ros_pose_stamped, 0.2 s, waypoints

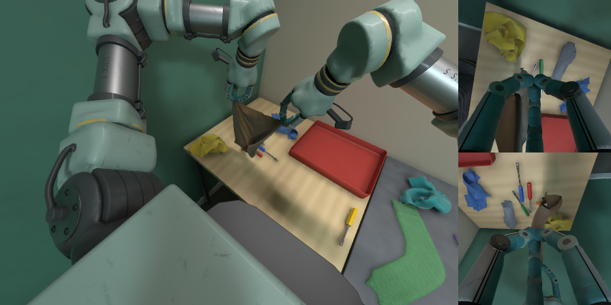R 467 149 302, 16 37 -91, -79 60 10, 0, tips 0 -6 148, 4 3 147, -7 4 147. L 483 357 296, 16 37 -92, 70 61 37, 2, tips 0 8 148, 7 -5 147, -9 -5 146. Base. Camera 85 51 590, 49 41 -77, 64 -77 0
right_pose: {position: {x: 0.4675, y: 0.1485, z: 0.3024}, orientation: {x: -0.427, y: 0.880, z: 0.134, w: 0.158}}
right_gripper: {position: 0.0000}
right_thumb: {thumb_x: 0.0000, thumb_y: -0.0065, thumb_z: 0.1476}
right_index: {index_x: 0.0039, index_y: 0.0034, index_z: 0.1468}
right_middle: {middle_x: -0.0070, middle_y: 0.0040, middle_z: 0.1472}
left_pose: {position: {x: 0.4833, y: 0.3571, z: 0.2958}, orientation: {x: 0.389, y: 0.898, z: 0.204, w: 0.003}}
left_gripper: {position: 0.0024}
left_thumb: {thumb_x: 0.0000, thumb_y: 0.0080, thumb_z: 0.1481}
left_index: {index_x: 0.0075, index_y: -0.0050, index_z: 0.1474}
left_middle: {middle_x: -0.0093, middle_y: -0.0052, middle_z: 0.1464}
base: {forward: 0.0000, left: 0.0000, turn_left: 0.000}

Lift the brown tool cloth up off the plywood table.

right_pose: {position: {x: 0.4696, y: 0.1504, z: 0.3090}, orientation: {x: -0.427, y: 0.880, z: 0.134, w: 0.159}}
right_thumb: {thumb_x: 0.0000, thumb_y: 0.0058, thumb_z: 0.1410}
right_index: {index_x: -0.0087, index_y: -0.0052, index_z: 0.1376}
right_middle: {middle_x: 0.0075, middle_y: -0.0041, middle_z: 0.1380}
left_pose: {position: {x: 0.4848, y: 0.3597, z: 0.3031}, orientation: {x: 0.389, y: 0.898, z: 0.205, w: 0.002}}
left_gripper: {position: 0.0000}
left_thumb: {thumb_x: 0.0000, thumb_y: -0.0060, thumb_z: 0.1404}
left_index: {index_x: -0.0079, index_y: 0.0045, index_z: 0.1377}
left_middle: {middle_x: 0.0048, middle_y: 0.0029, middle_z: 0.1381}
base: {forward: 0.0001, left: 0.0001, turn_left: 0.000}
